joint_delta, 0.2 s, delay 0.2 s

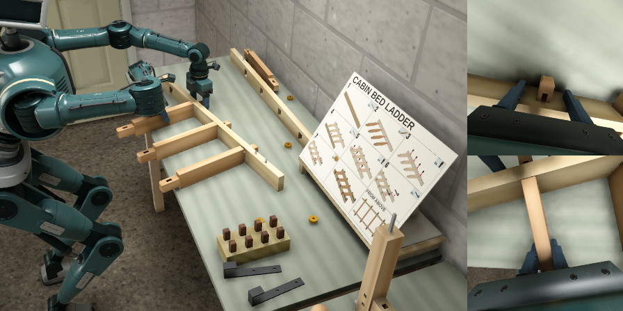R joints 98 22 -104 111 73 -73 80, 442 -19 35, 32 7 -94, 23 -97 0, 23. L joints 91 -1 -99 44 98 -86 -123, 583 12 31, -3 -1 -100, 23 -97 0, 75. Torso joints 269. Base. Camera 161 -1467 964, 28 75 -60, 94 -35 0

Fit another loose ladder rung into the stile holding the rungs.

R500503501502498500500477 L498494502488503495491500 B500500500
